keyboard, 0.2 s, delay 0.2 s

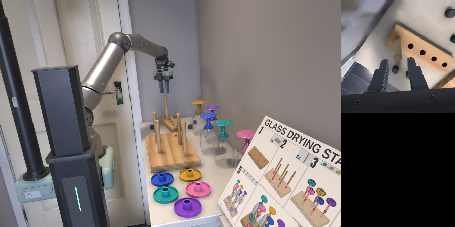R -58 284 1451, 0 100 0, 81 0 -59, 29. Base. Camera 489, -2 28 96, 100 8 0

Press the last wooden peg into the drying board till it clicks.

> f24
